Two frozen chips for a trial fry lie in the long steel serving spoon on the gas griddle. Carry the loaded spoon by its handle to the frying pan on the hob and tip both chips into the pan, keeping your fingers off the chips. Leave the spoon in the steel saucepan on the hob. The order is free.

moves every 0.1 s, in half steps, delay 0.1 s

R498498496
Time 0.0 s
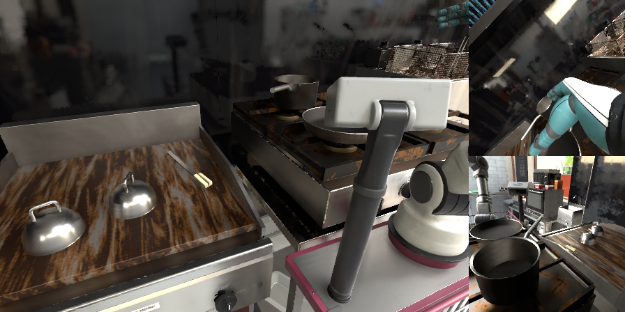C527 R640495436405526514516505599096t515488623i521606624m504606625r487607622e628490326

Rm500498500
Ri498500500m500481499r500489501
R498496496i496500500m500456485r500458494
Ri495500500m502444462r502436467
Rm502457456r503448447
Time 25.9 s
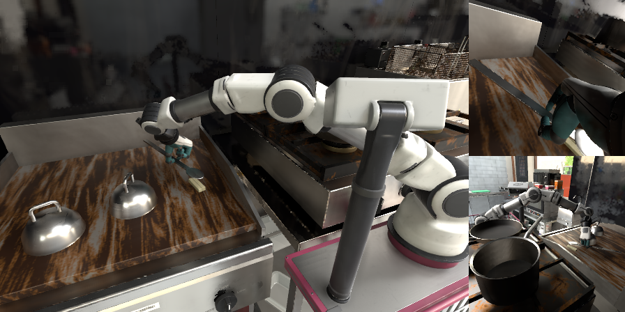C527 R447609452478597509555505583006t518530608i518557609m506545563r490543555e532534392

R452476457511472521500
R453482461510474520500
R456486462510474518500e508484482
R465492469508478514500e506488493
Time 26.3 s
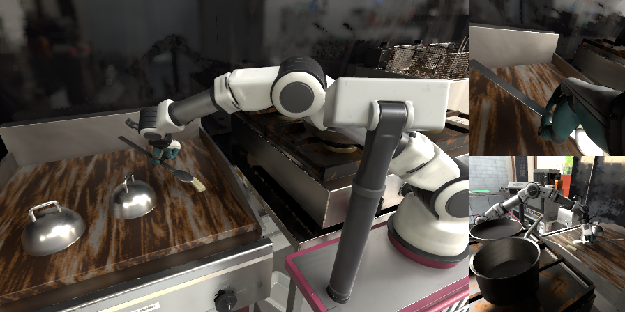C527 R435605444463592510537504593006t518530608i518557609m506545563r490543555e534528385

R477498477505486511500e504494500
R488504486503492507500t498510492i504483489
R496506495
R501504497
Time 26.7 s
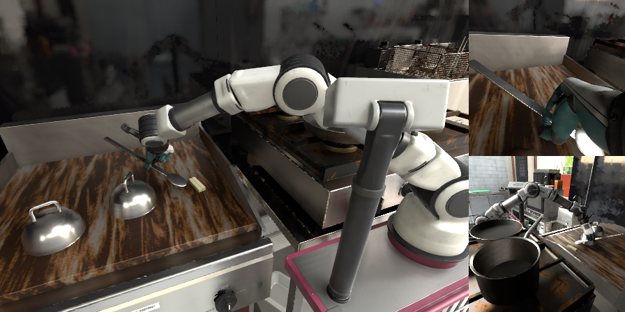C527 R430606439456589510527503596006t518530608i518558609m506545563r490543555e535527384

hold
hold
hold
R504496494501494502500
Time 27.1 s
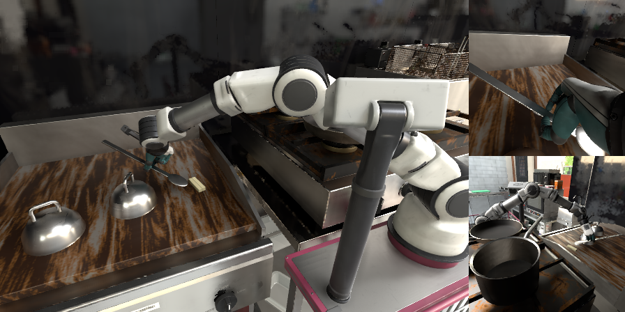C527 R430607439456589510527503596006t517530608i518558610m506545563r490543555e534527384

R505494487502488504500e513480501
R510492476505480507500e522468495
R512494471508474508500e526462494
R511494465508470508500e528460495
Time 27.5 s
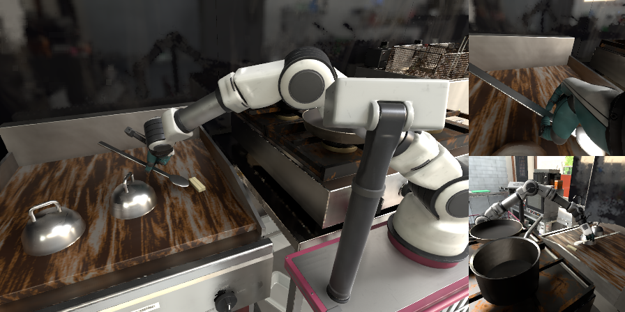C527 R431606436452587507517501599006t517530608i518558610m506545563r490543555e537524383

R512494467506470508500
R512498471503474507500e521472493
R512504478502480506500e515482500
R512510488502484504500e508490499
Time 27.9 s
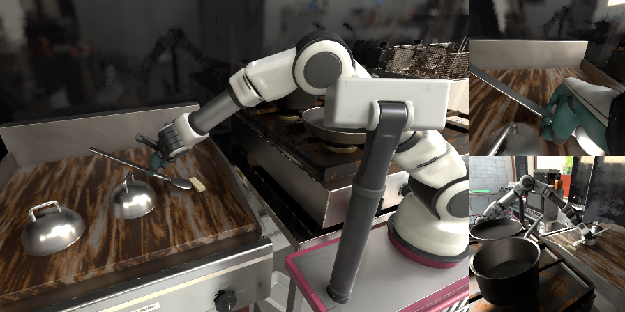C527 R433607429446584500495497600006t517530608i518558610m506545563r490543555e543515381

R513512495502488504500e504496494
R513508501e503496501
R515502505e505496507
R516498508e505494502
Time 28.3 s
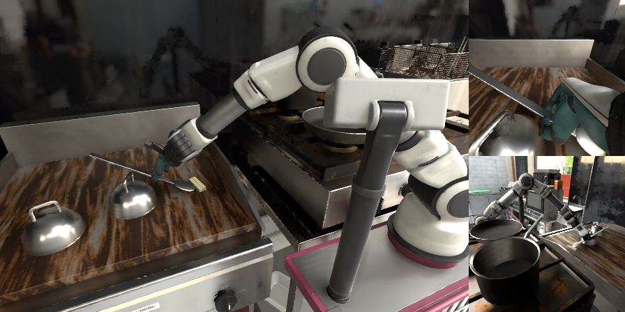C527 R435609429445584497490497599006t517530608i518558610m506545563r490543555e544514381

R517498510e504494494
R518496512t498510492i504482488e506494493
R519496509
R516496506
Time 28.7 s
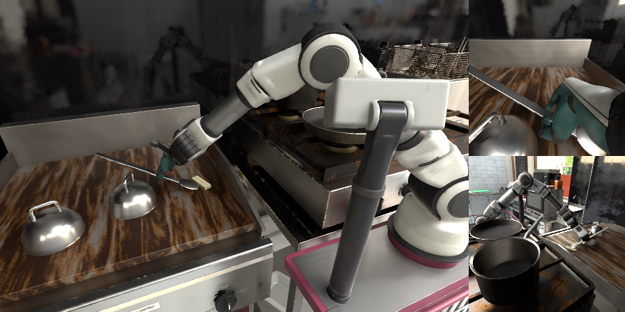C527 R438609431445584497490497599006t517530608i518558610m506545563r490543555e545513380

R510496504
R506496504
hold
hold
